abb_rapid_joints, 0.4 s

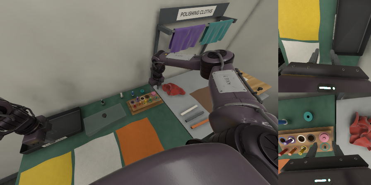R joints 93 43 -115 65 -70 12 111, 577 -357 108, 0 0 -100, 5 -100 0, 50. L joints 119 62 -130 111 -72 7 46, 434 318 172, 0 0 -100, 100 1 0, 39. Torso joints 797. Base. Camera 129 -30 685, 61 -25 -76, -38 -92 0
T_ROB_R: MoveAbsJ [93.5,42.7,-115.1,64.9,-69.8,11.7,110.7], vmax, fine, tool0;
T_ROB_R: g_MoveTo 50.1;
T_ROB_L: MoveAbsJ [119.0,62.4,-130.0,111.3,-72.3,7.1,46.0], vmax, fine, tool0;
T_ROB_L: g_MoveTo 38.8;
Set_torso [796.5];
Set_base [0.0,0.0,0.0];

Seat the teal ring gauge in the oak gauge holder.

T_ROB_R: MoveAbsJ [95.6,50.7,-117.1,73.1,-68.6,9.8,111.6], vmax, fine, tool0;
T_ROB_L: MoveAbsJ [118.7,62.2,-130.1,111.2,-72.0,6.9,46.0], vmax, fine, tool0;
Set_torso [798.5];
Set_base [23.2,15.1,1.3];
